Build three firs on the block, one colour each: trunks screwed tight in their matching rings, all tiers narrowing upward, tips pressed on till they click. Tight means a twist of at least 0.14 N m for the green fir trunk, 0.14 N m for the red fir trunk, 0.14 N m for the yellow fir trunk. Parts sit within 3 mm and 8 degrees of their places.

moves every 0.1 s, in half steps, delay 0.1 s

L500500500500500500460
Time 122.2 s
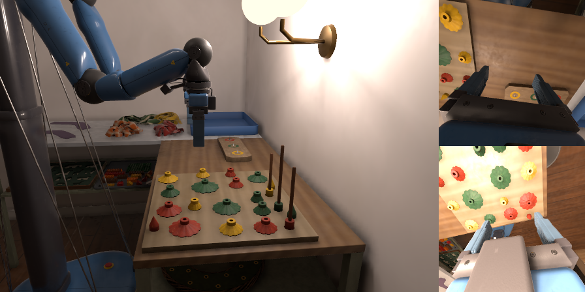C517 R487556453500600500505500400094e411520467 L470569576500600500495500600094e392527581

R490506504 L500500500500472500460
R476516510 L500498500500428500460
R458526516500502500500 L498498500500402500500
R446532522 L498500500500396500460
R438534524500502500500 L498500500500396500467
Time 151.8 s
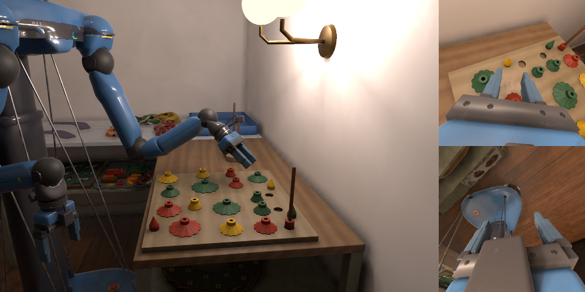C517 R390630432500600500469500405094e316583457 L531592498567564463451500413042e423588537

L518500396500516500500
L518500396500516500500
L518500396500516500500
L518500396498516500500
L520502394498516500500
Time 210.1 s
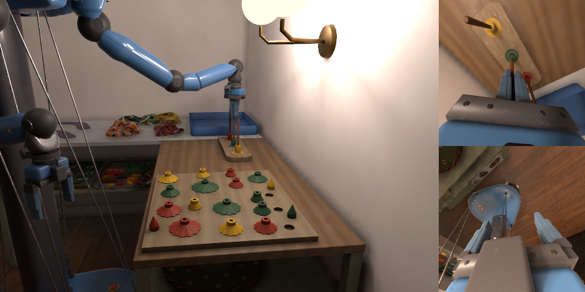C517 R390598432500600500469500405094e316550457 L520571622500600500435500576009e451526583

L500500500500608500500
L500500500500610500500
L500500500500608500500
L500500500500608500500
L500500500500608500500
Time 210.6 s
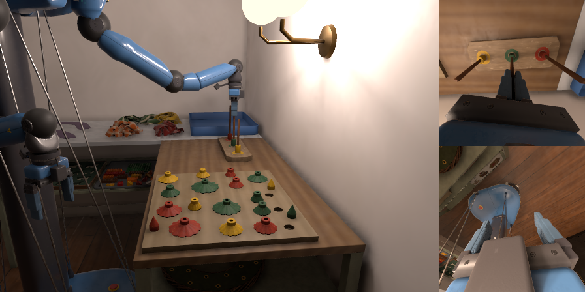C517 R390598432500600500469500405094e316550457 L520571622500600500531500595009e451526583

L500500500500610500500
L500500500500610500500
L500500500500608500500
L500498500500608500500
L500498500500608500500
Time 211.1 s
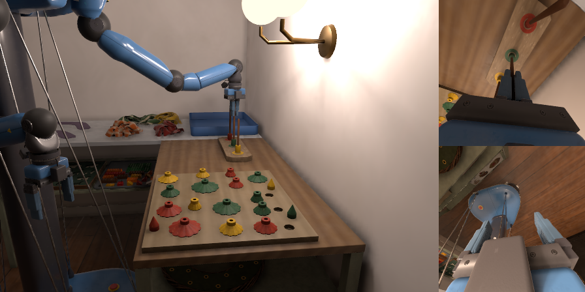C517 R390598432500600500469500405094e316550457 L520571622500600500598500521009e451526583

L500498500500602500515
L500498500500566500500
L500498500500526500500
L498500500500504500500
L498500500500488500500
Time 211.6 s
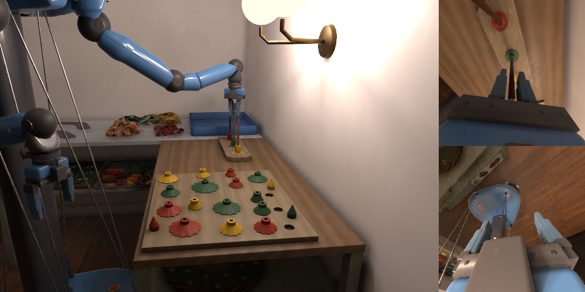C517 R391598432500600500469500405094e316550457 L520571622500600500592500461024e451526583

L500500500500450500500
L500500500500412500500
L500500500500394500500
L500500500500392500500
L500498500500392500500
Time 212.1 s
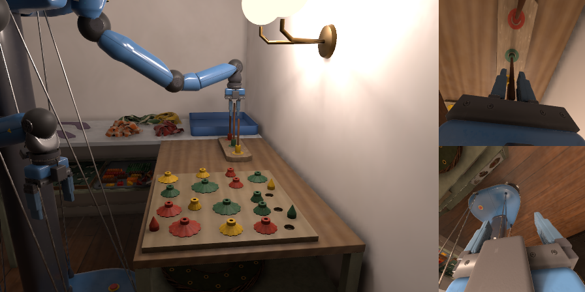C517 R391598432500600500469500405094e316550457 L520571622500600500596500527024e451526583

L500498500500392500500
L500500500500392500500
L500500500500392500500
L498500498500392500500
L498500498500392500500
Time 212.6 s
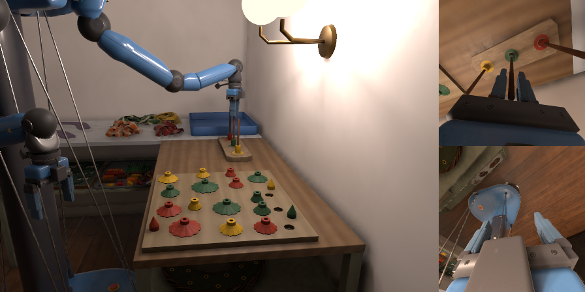C517 R391598432500600500469500405094e316550457 L520571622500600500527500596024e451526583

L500500500500392500500
L500498500500392500500
L500498500500392500500
L500500500500392500500
L500500500500392500500
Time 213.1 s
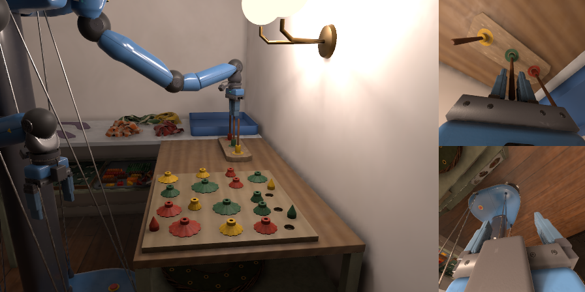C517 R391598432500600500469500405094e316550457 L520571622500600500431500572024e451526583

L500498500500392500500
L500498500500392500500
L500500500500392500500
L500500500500392500500
L500500500500392500500
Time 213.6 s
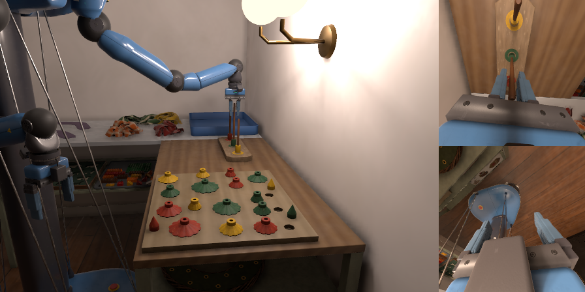C517 R391598432500600500469500405094e316550457 L520571622500600500403500478024e451526583

L500500500500394498500
L500498500500392498500
L498498500500392500500
L498500500500400500476
L500500500500434500500
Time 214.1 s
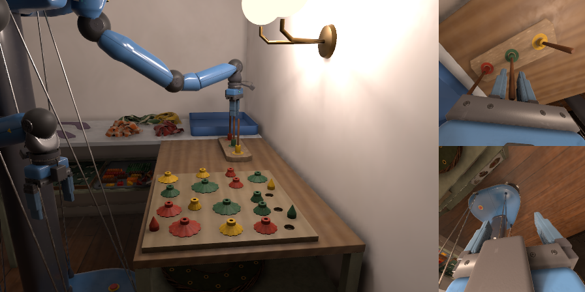C517 R391598432500600500469500405094e316550457 L520571622500600500468500405024e451526583

L500500500500474500500
L500498500500494500500
hold
hold
L500500500500500500500
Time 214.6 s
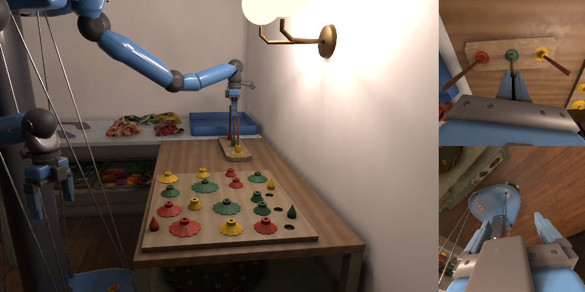C517 R390598432500600500469500405094e316550457 L520571622500600500488500401009e451526583

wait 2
L500500500500546500500
L500500500500592500500
L500500500500608500500
L500500500500608500500
L500500500500608500500
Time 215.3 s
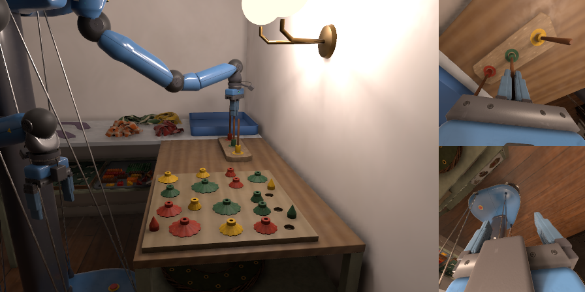C517 R390598432500600500469500405094e316550457 L520571622500600500423500436009e451526583

L500500500500608500500
L500498500500608500500
L500498500500610500500
L500498500500610500500
L500498500500608500500
